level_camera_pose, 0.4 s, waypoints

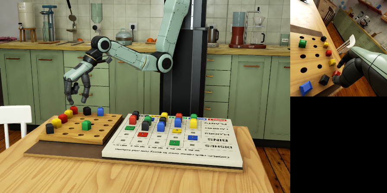R -284 364 1365, -1 100 -1, -84 -1 -54, 18, tips 20 30 149, 20 82 150, 8 52 90, -13 48 80. Camera 463, 0 25 97, 100 -1 0
R429591591499600499416499446018t500500500i500500500m500500500r500500500

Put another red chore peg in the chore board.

R424593594498600499414498449018
